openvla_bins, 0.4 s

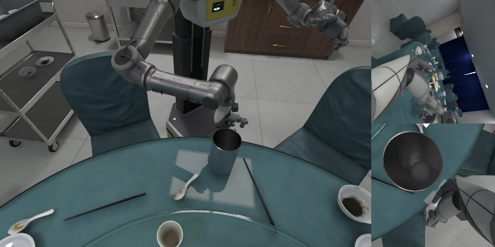R 204 20 745, 78 42 47, -63 49 60, 10, tips 17 32 122, 18 70 124, 7 47 81, -11 44 72. L 498 -329 681, -76 38 -53, -58 -75 31, 104, tips 9 10 133, 25 -112 135, 7 -113 135, -11 -113 131. Camera 1451, -1 -65 -76

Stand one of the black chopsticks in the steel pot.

154 154 127 96 104 170 26 128 128 128 128 128 128 128 128 128 128 128 128 128 128 128 128 128 128 255 128 128 128 128 128 128 128 128 128 128 128 128
